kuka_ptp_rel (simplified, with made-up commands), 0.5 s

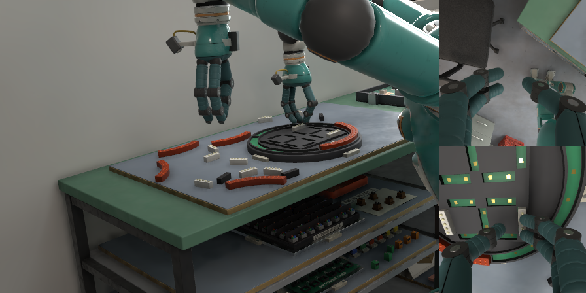R joints 123 89 -90 114 107 -83 80, 458 -278 73, -7 4 -100, 86 -50 -7, 18, tips 0 -18 145, 12 17 147, -12 17 147. L joints 150 95 -95 105 -66 106 -49, 450 345 240, 1 5 -100, 0 -100 -5, 24, tips 0 21 145, 12 -20 146, -12 -20 146. Torso joints 355. Base. Camera 85 1278 463, 35 -89 -27, -93 -34 -9

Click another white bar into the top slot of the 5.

R: PTP_REL {A1 0.66, A2 -0.45, A3 -3.65, A4 0.03, A5 0.04, A6 2.75, A7 -0.56}
R: GRIP(18.1)
L: PTP_REL {A1 0.12, A2 -0.17, A3 0.07, A4 -0.28, A5 0.03, A6 0.17, A7 -0.04}
L: GRIP(23.4)
SET_torso({t1 -1.3})
